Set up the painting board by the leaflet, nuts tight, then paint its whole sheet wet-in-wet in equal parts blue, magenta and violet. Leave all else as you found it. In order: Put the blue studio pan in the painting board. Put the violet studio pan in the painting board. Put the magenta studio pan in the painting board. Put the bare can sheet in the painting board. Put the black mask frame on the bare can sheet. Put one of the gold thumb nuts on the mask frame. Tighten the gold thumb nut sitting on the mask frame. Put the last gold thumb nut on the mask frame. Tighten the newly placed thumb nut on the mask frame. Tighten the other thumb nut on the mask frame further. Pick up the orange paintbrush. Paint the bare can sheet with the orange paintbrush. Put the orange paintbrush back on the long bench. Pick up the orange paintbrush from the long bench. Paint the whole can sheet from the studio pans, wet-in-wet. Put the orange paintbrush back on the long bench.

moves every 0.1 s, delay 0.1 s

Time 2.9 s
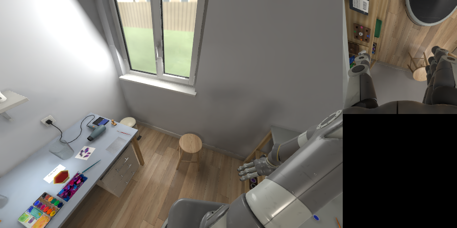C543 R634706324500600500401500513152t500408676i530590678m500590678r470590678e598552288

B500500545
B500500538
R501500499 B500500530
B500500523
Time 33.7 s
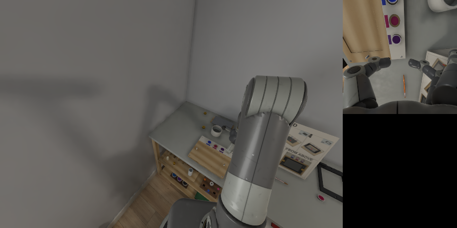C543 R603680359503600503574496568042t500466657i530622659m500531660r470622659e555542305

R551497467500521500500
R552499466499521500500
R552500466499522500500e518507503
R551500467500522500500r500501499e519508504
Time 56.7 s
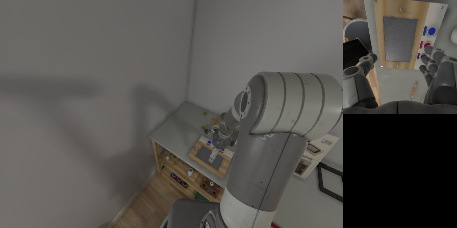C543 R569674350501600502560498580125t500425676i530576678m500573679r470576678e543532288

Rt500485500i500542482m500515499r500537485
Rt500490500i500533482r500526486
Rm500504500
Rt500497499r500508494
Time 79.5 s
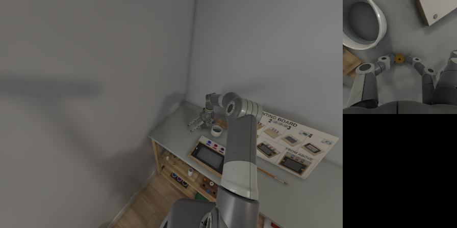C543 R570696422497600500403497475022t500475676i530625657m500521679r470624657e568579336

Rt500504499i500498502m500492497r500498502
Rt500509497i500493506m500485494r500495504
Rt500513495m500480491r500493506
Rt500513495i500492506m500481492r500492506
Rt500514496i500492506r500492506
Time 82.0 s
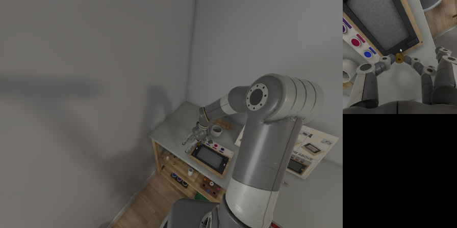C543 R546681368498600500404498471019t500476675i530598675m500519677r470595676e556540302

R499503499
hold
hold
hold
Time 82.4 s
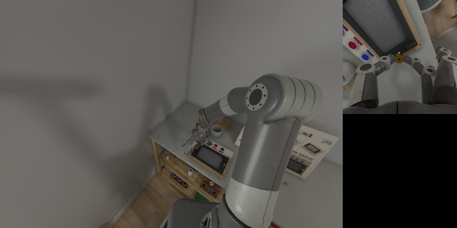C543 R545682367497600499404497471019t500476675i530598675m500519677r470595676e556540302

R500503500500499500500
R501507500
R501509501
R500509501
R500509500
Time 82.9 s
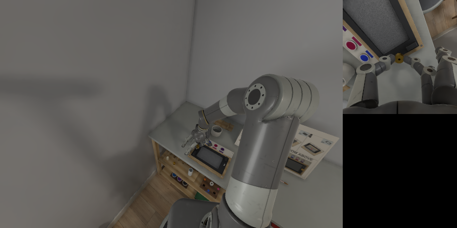C543 R545685368497600499405497470019t500476675i530598675m500519677r470595676e557542305

R500508499
R500507500
R500505500
R500503500
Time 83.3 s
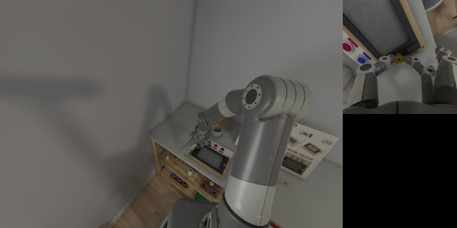C543 R545689368497600499405497470019t500476675i530598675m500519677r470595676e557543307

hold
hold
R500500500500523500500t500512496i500499500m500483494
R501500500500547499500t500511496m500484494
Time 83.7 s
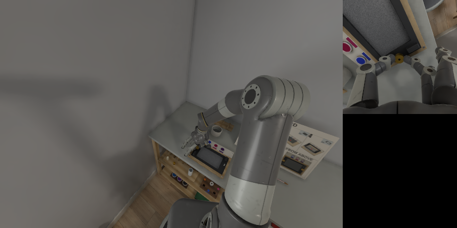C543 R545689368497600500403497475019t500476675i530598675m500519677r470595676e557543307

R501500500499556499500t500510497i500499500m500485495
R500500500499558500500i500498501
R501500500500558500500m500485495
R501500500500557499500t500509497
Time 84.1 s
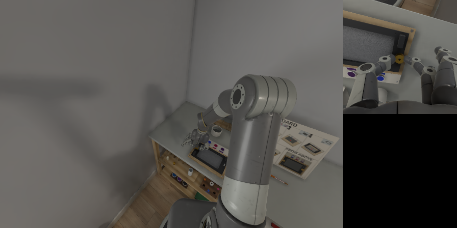C543 R545689368498600501425498566020t500477675i530596676m500520678r470595676e547542307

R500500500500557500500i500499500m500485495
R500500500500555500500
R501500500500535500500
R500500500500512500500
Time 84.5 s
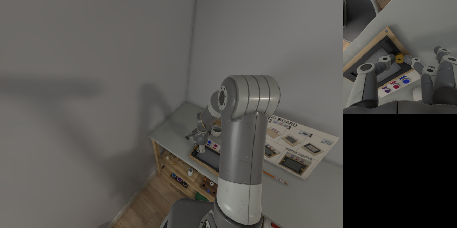C543 R545689368499600502486498599020t500477675i530594676m500519678r470595676e541541307

hold
hold
R500501500t500505498m500492497
Rt500501500m500499500
Rt500499500m500501500
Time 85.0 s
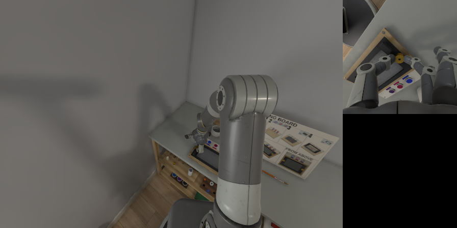C543 R545689368499600502490498599020t500476675i530595676m500520678r470595676e540542307

R500500500500494500500t500497500m500503500
R500500500500474500500
R500500500500454500500
R500500500500445500500i500502499m500501500r500502499
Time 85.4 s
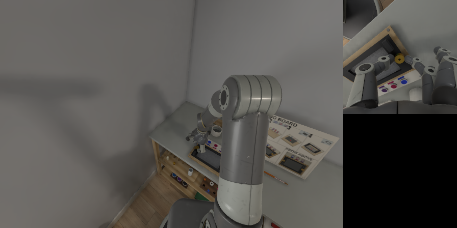C543 R545689368499600502463498593026t500473676i530595676m500523678r470595676e542541307

R500500500500443500500e516501501
R500499500500443500500t500501500i500513493m500502500r500513494
R500499500500443500500i500517491r500516491
R501500500500443500500i500516490m500501500r500520488
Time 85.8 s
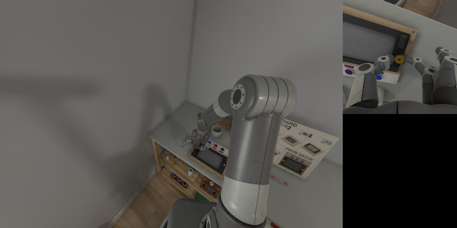C543 R545689368498600500405498531027t500473676i530602673m500524678r470602673e550542307

R500500500500447500500i500513491r500514491
R500500500500468500500i500511492r500511492
R500500500500490500500i500509494r500507494
Ri500506495
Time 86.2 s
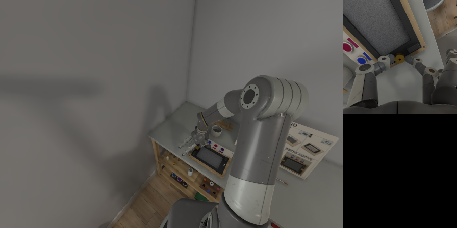C543 R545689368498600499405498470027t500474675i530621660m500525678r470621660e557543307

Rt500499500i500503497r500503497
R500500499500504500500t500503500i500503498m500495500r500502498
R500500500500525500500t500504500
R500500500500547500500m500495500
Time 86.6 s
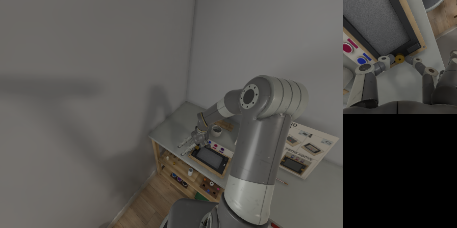C543 R545689368498600499401498486024t500475676i530624657m500522678r470624657e555543307

R500500500500556500500t500499500m500499499
R500500500500558500500t500503499i500498502m500494498r500499501
R500499500500558500500t500506498i500493506m500488496r500495504
R500499501500557500500t500510497i500493506m500484495r500493506
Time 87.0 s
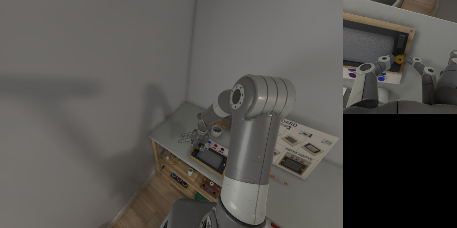C543 R545689368498600501419498559023t500475676i530624658m500521678r470624657e549542307

R501499501500557500500i500492506r500492506
R501499500500553499500t500510497i500492506r500492506
R501499500500533499500i500492506r500492506
R501499500500511500500i500492505r500492505
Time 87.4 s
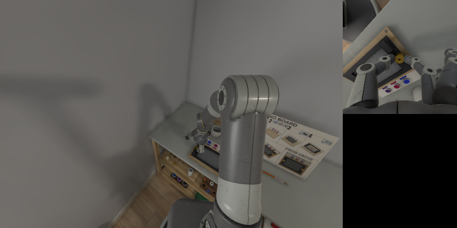C543 R545689368500600501487499599021t500476676i530614665m500520678r470615665e541542307

Ri500492505r500492505
Ri500492505r500492505
Rt500507498i500495503m500489496r500495503
Rt500503499i500501499m500496499r500501499
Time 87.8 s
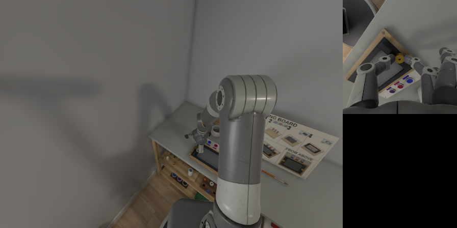C543 R545689368499600502491498600021t500476676i530604672m500520678r470604671e540542307

Rt500499500i500505497m500501500r500505497
R501499500500498500500t500498500m500502500
R500500500500493500500t500497500m500503500
R500500500500474500500
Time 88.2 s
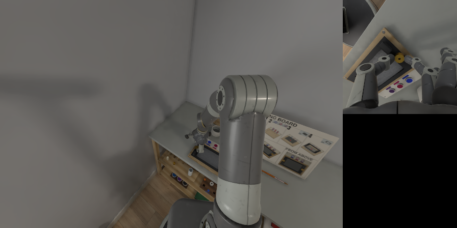C543 R546689368499600502489498599025t500474676i530608669m500522679r470609669e540542307

R500500499500453500500
R500500499500444500500t500501500i500507495m500502500r500507495
R500500500500443500500t500501500i500511492r500511492
R499500500500443500500i500511492r500511493e516502501
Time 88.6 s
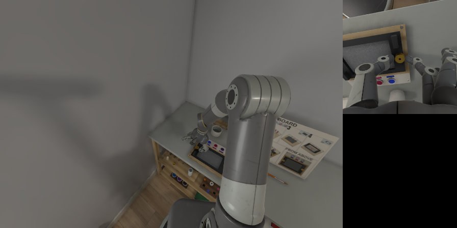C543 R545689368499600501427498569028t500473676i530612667m500524679r470612666e546542307

R500500500500443500500i500509493r500508494
R500500500500443500500r500505496
R500500500500448500500i500504497r500503497
R500500500500468500500
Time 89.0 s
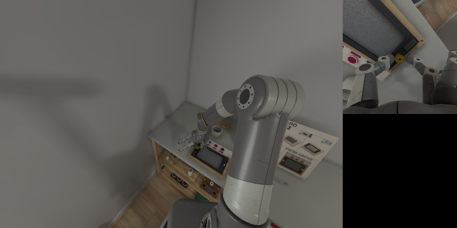C543 R545689368499600500401499488028t500473676i530622659m500525679r470622659e554543307

Ri500501499r500502499
hold
Ri500502498
R500500500500504501500t500504500i500502498m500494500
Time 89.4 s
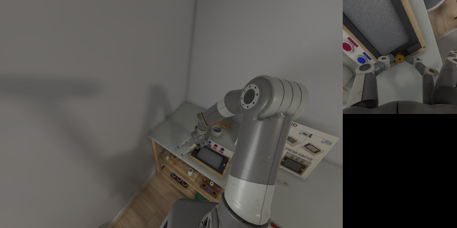C543 R545689368499600499405499470028t500473676i530622659m500525679r470625657e557543307

R500500500500525500500t500505500
R500500500500547500500t500505500m500494500
R499500500500556500500t500501500m500497499
R500500500500557500500t500504498i500502498m500492497r500498502
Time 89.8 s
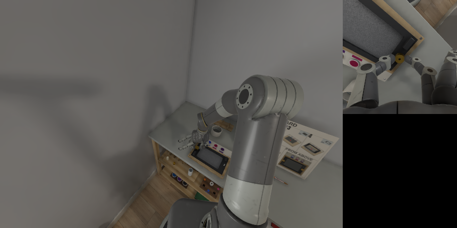C543 R545689368498600500404498529022t500476676i530621660m500521679r470625657e552542307

R500500500500557500500t500508497i500499501m500487495r500494505
R500500500500558500500t500511496i500494504m500484494r500493506
R501500500500558500500i500492506r500493506
R501499500500554500500i500492506r500492506
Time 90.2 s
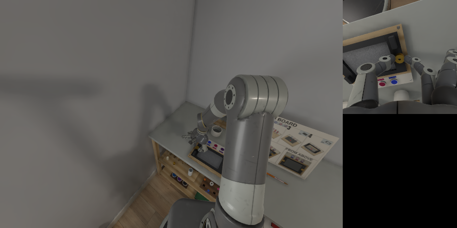C543 R545690368499600501452498588020t500476676i530617663m500520678r470619662e545542307

R500499500500533500500i500492505r500492506
Ri500492505r500492506
Ri500492505r500492505
Ri500492505
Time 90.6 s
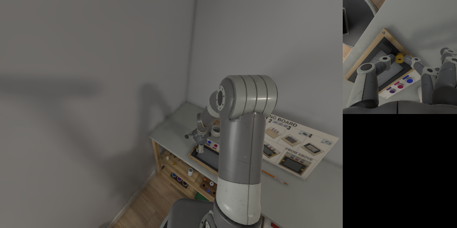C543 R545690368499600502491498600020t500477676i530607670m500520678r470611668e540542307

Rt500508498i500495503m500488496r500499501
Rt500503499i500501499m500496499r500504498
Rt500499500i500505497m500501500r500504497
R501499500500499500500t500498500m500502500
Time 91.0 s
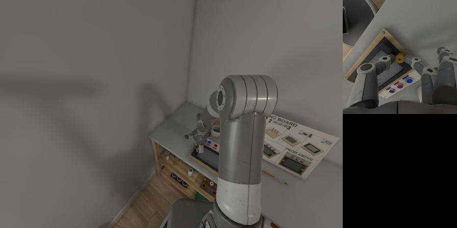C543 R545689368499600502490498600021t500476676i530603673m500521679r470609669e540542307

R501500500500494500500t500497500m500503500
R500500500500474500500
R500500500500454500500
R500500500500445500500t500500499i500509494m500502500r500509494
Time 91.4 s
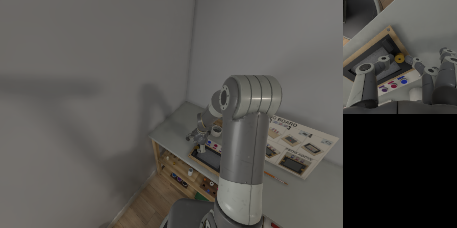C543 R546689368499600502453498588027t500473676i530607670m500524679r470604673e544542307

R500500499500443500500t500501500i500513491r500517488e516502501
R499500500500443500500i500513490m500501499r500514489
R499500500500443500500i500509492m500500499r500508494
R501500500500443500500i500506495r500505496
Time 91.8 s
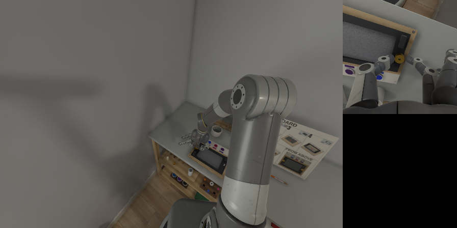C543 R545689368498600500405498531028t500474676i530619662m500525678r470616665e550542307

R501500500500447500500
R500500500500468500500r500505496
R500500500500490500500r500505495
Ri500500499
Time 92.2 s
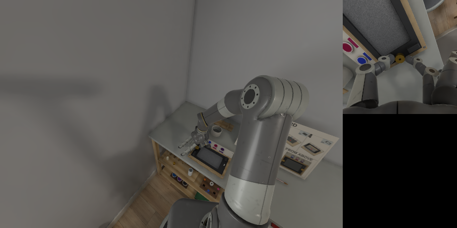C543 R545689368498600499405498470027t500474676i530624658m500525678r470621661e557543307

Rt500499500r500504496
R500500500500505500500t500505500m500496500
R499500500500525500500
R499500500500546500500t500505500m500495500
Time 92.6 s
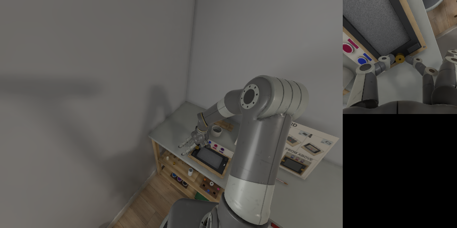C543 R545689368498600499403498478024t500475676i530620661m500523678r470620661e557543307

R500500500500556500500t500501500m500499500
R500500500500558500500t500505498i500504496m500494498r500503497
R500500500500558500500t500508497i500501500m500489496r500499501
R500500500500557500500t500511496i500496503m500485495r500495504
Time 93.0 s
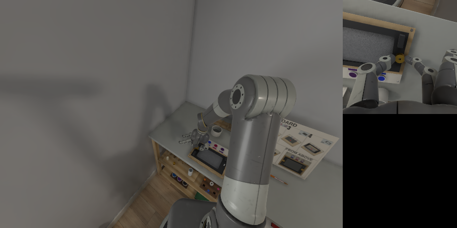C543 R545690368498600501419498559022t500477676i530619662m500522678r470620661e549542307

R500500500500557500500t500510496i500494505m500486495r500493505
R500499500500554500500t500511496i500492506m500486495r500492506
R500499500500533500500i500492506r500492505
Ri500493505r500492505
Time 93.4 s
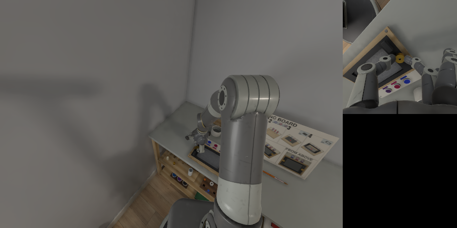C543 R546690368499600502490498599020t500477676i530611668m500521678r470611668e541542307

R500499501500501500500r500494504
Ri500499501r500493504
hold
Rt500508498m500490497r500498501
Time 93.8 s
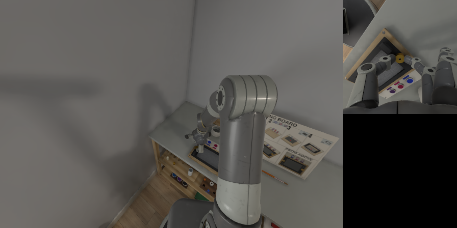C543 R545690368499600501491498600020t500477676i530608670m500521678r470603673e540542307

Rt500503499m500496499r500503499
R500499501500499500500t500499500m500501500r500504498
R500500500500498500500t500498500i500501500m500502500
R500500500500494500500t500498500m500503500r500502499
R500500500500474500500
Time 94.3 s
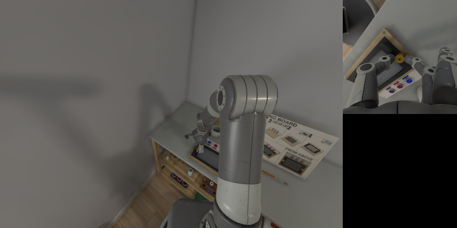C543 R545690368499600502489498599024t500475676i530607671m500522678r470602674e540542307

R500500500500453500500m500501500r500504497
R501500499500444500500r500505497
R500500500500444500500e516501500
R500500500500443500500i500501500r500504497
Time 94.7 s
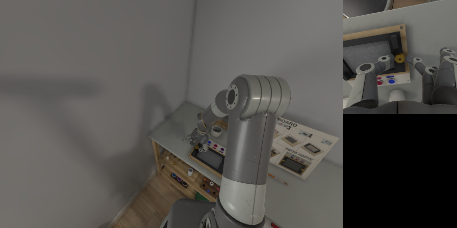C543 R545689368499600501427498569027t500474676i530607670m500524678r470604673e547542307

R500500500500443500500i500507496r500505496
R500500500500444500500i500511492r500513490
R500500500500448501500r500516488
R500500500500468501500i500508493m500501500
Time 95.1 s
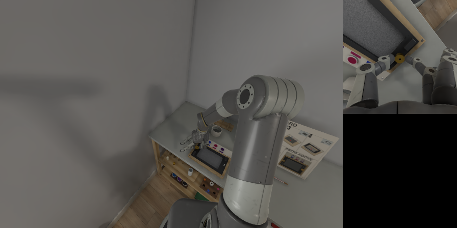C543 R545689368498600499401498489027t500474676i530614666m500524678r470609670e554543307

R500500499500489500500i500508493r500507495
Ri500509493r500505496
R500500500r500505496
Ri500505496r500506495
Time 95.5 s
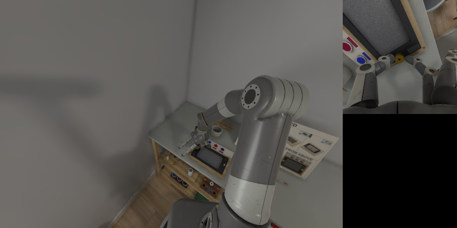C543 R545689368498600499405498470027t500474676i530622659m500525678r470619662e557543307

Ri500502498r500506495
R500500500500514500500t500506500i500501499m500495500
R500500500500537500500
R500500500500553500500t500506500m500495500
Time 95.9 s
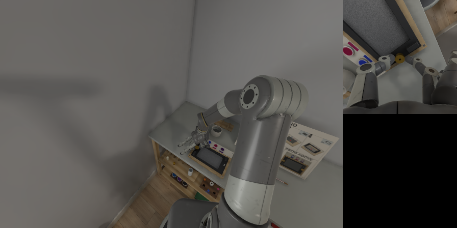C543 R545690368498600499401498486024t500476676i530624657m500523678r470623658e556543307

R499500500500557500500t500503499m500497499
R499500500500557500500t500506497i500496503m500491497r500499501
R500500500500558500500t500510496i500493506m500486495r500495504
R500500501500558500500t500511496i500492506m500485495r500491507
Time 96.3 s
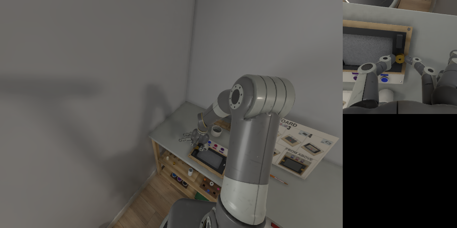C543 R545690368498600501426498567021t500477676i530622659m500521678r470623659e549542307

R500499501500557500500t500511496i500492506m500485494r500491507
R500499501500544499500i500492506r500492506
R500499501500521499500i500492505r500492505
Ri500492505m500486495r500492505
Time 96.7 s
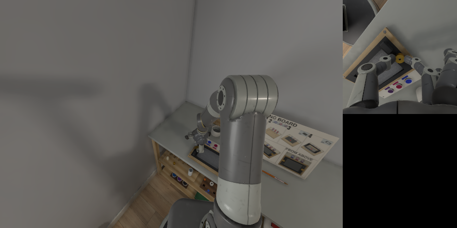C543 R545690368500600502490498600020t500477676i530613666m500520678r470612667e541542307

Ri500492505r500492505
Ri500492505r500492505
Rt500506498i500498501m500493498r500498501
Rt500500501i500504497m500499500r500504497
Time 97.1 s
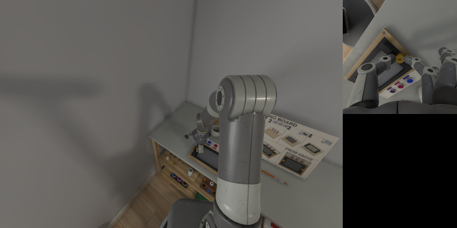C543 R545690368500600502492498600020t500477676i530603672m500520678r470603673e540542307

R501499500500498500500t500498500m500501500
R501500500500497500500t500497500m500503500
R500500500500485500500
R500500500500462500500
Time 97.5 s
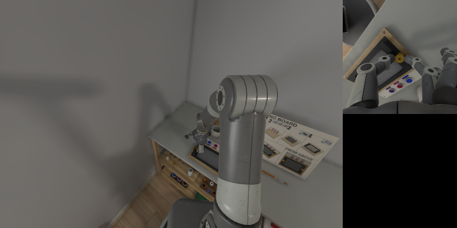C543 R546690368500600502486498599025t500474677i530608669m500523678r470607670e540542307

R500500500500447501500
R500500499500443501500e517501500
R500500500500444500500
R499500500500443500500i500507496r500507496
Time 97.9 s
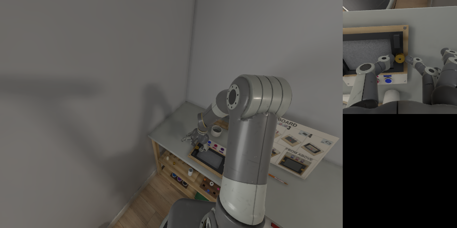C543 R545689368498600501414498551027t500473677i530608668m500524678r470608669e549542307

R501500500500443500500i500509494r500511492
R501500500500443500500t500500499i500509494r500511492
R500500500500457500500i500507495
R500500500500480500500i500506496r500505496
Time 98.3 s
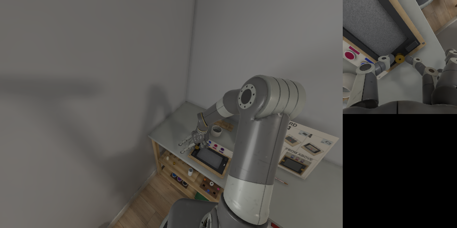C543 R545689368498600499402498479027t500474676i530617663m500524678r470618662e555543307

Ri500505496r500504497
Ri500503497m500501500r500504497
Ri500502498
R500500500500514500500t500505500m500495500r500501499
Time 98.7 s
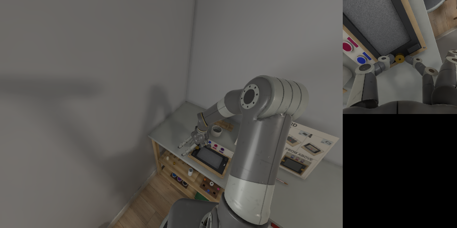C543 R545689368498600499405498470027t500473676i530620661m500524678r470624658e557543307

R500500500500537500500
R500500500500553500500m500495500
R500500500500557500500t500501500m500497499
R500500500500558500500t500504498i500501499m500491497r500500499
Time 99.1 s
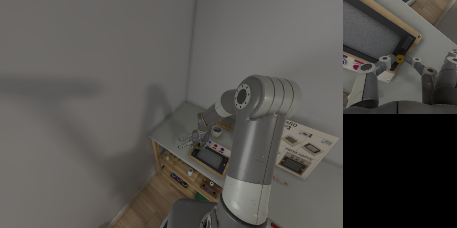C543 R545690368498600500408498539023t500476676i530622659m500522679r470622659e551542307

R500500500500558500500t500508497i500497503m500486495r500496503
R500500500500557500500t500509497i500492506m500484494r500493506
R501499500500557500500t500510497i500491507r500493505
R501499500500544500500i500492506r500495504
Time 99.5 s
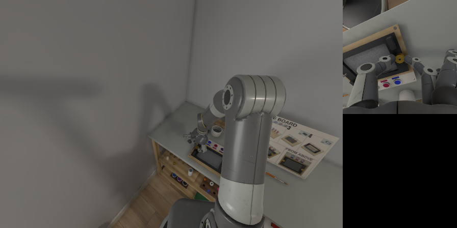C543 R545690368499600501462498592020t500477676i530616664m500520678r470614666e544542307

R500499500500521499500i500492505r500495503
Ri500493505r500494504
Ri500494504
Ri500494503r500494503
